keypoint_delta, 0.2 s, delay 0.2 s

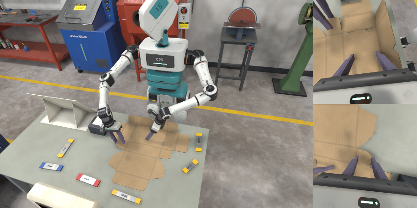R -319 1036 793, 20 97 -10, -93 22 30, 51. L -121 1050 865, -46 88 14, 30 0 95, 85. Base. Camera 1869, -5 67 74, 100 7 0

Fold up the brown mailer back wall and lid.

R552471502470506476477495473 L499516501505502504501502495 B500500500
